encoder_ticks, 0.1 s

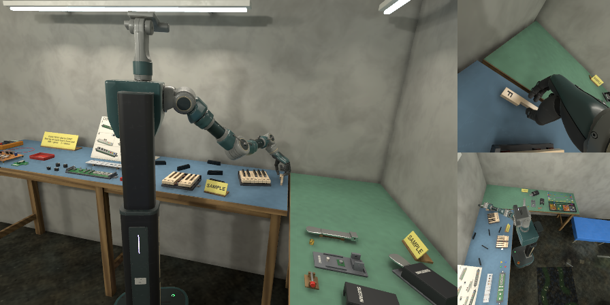R joints 11 46 25 56 -1 -79 74, 338 -736 46, 0 0 -100, -35 -94 0, 21, tips 15 29 124, 24 65 126, 6 64 125, -10 40 66, -22 38 60. Torso joints 830. Base. Camera -1089 -217 590, 95 -13 -28, -12 -99 5
2169,2572,2328,2690,2037,1150,2890,21,15,29,124,24,65,126,6,64,125,-10,40,66,-22,38,60,830,0,0,2048

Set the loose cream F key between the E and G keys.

2166,2572,2331,2677,2039,1169,2892,20,15,29,124,24,65,126,6,64,125,-10,40,66,-21,39,60,830,0,0,2048
